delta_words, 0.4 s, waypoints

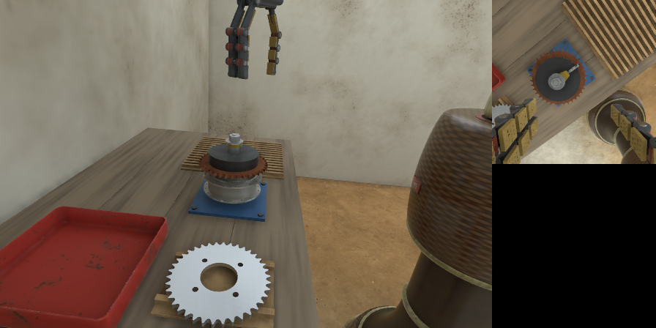R 24 52 615, 1 100 1, 65 -1 76, 98. Camera 356, 2 40 92, 100 -6 0

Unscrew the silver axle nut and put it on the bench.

R left 13 down 52 near 41 tipnear 1 cw 5 close 1
